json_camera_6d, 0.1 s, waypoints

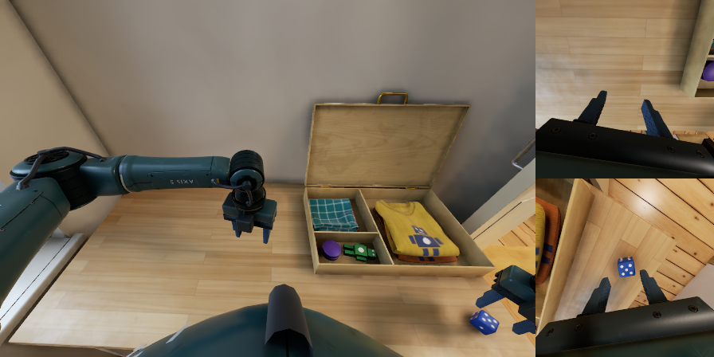R 509 297 435, 0 75 66, 65 51 -57, 52. L -39 142 503, 0 74 67, 97 17 -18, 61. Base. Head 4 42. Camera 1322, 0 -74 -67
{"right": {"position": [0.509, 0.297, 0.435], "rotation": [0.764, -0.425, 0.486, 0.646, 0.508, -0.570], "gripper": 0.052}, "left": {"position": [-0.039, 0.142, 0.503], "rotation": [0.247, -0.646, 0.722, 0.969, 0.168, -0.181], "gripper": 0.061}, "base": [0.000, 0.000, 0.000], "head": [0.070, 0.732]}

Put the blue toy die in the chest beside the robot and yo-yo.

{"right": {"position": [0.509, 0.299, 0.436], "rotation": [0.769, -0.422, 0.480, 0.639, 0.514, -0.573], "gripper": 0.049}, "left": {"position": [-0.038, 0.141, 0.503], "rotation": [0.247, -0.646, 0.722, 0.969, 0.168, -0.181], "gripper": 0.061}, "base": [0.000, 0.000, 0.000], "head": [0.053, 0.732]}
